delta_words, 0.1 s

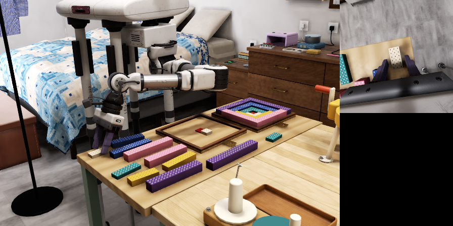R -251 510 1068, -32 91 -28, -65 0 76, 45. Camera 1391, -1 35 94, 100 4 0

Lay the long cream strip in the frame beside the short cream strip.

R right 0 tipaway 0 close 40
